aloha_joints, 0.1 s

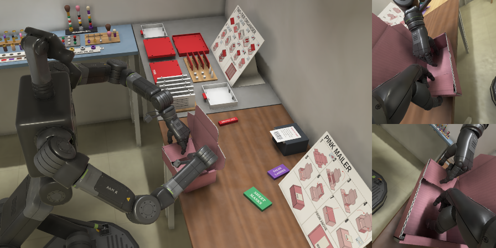R joints 49 20 -46 73 76 -77 -58, 502 -57 817, 1 1 -100, -1 100 1, 25, tips 16 21 124, 14 78 125, 6 43 73, -9 40 65, -21 39 59. L joints 63 37 -75 102 63 -59 8, 461 68 856, -4 6 -100, -58 81 7, 31, tips 15 -17 124, 15 -81 125, 6 -44 74, -10 -40 65, -21 -39 59. Torso joints 303. Base. Camera 181 -1197 2088, 19 74 -65, 97 -24 1
[1.100, 0.654, -1.304, 1.786, 1.097, -1.029, 0.139, 0.32, 0.015, -0.017, 0.124, 0.015, -0.081, 0.125, 0.006, -0.044, 0.074, -0.010, -0.040, 0.065, -0.021, -0.039, 0.059, 0.864, 0.348, -0.812, 1.280, 1.321, -1.347, -1.013, 0.26, 0.016, 0.021, 0.124, 0.014, 0.078, 0.125, 0.006, 0.043, 0.073, -0.009, 0.040, 0.065, -0.021, 0.039, 0.059, 0.303, 0.000, 0.000, 0.000]

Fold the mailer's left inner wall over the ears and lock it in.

[1.134, 0.620, -1.323, 1.711, 1.213, -1.068, -0.039, 0.04, 0.016, -0.039, 0.120, 0.017, -0.058, 0.121, 0.006, -0.044, 0.071, -0.010, -0.040, 0.062, -0.021, -0.040, 0.058, 0.855, 0.346, -0.819, 1.264, 1.314, -1.344, -1.025, 0.29, 0.015, 0.018, 0.124, 0.015, 0.077, 0.125, 0.006, 0.043, 0.074, -0.009, 0.040, 0.065, -0.021, 0.039, 0.059, 0.302, 0.000, 0.000, 0.000]
